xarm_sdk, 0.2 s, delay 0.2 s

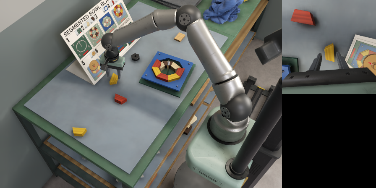R 628 15 53, 0 0 -100, 95 33 0, 44. Camera -18 739 1162, 34 -50 -80, -84 -55 -1
arm.set_servo_cartesian([627.6, 15.2, 53.4, -179.9, -0.2, 109.0])
arm.set_gripper_position(339)

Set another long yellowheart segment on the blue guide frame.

arm.set_servo_cartesian([627.6, 14.7, 35.8, -180.0, -0.1, 109.2])
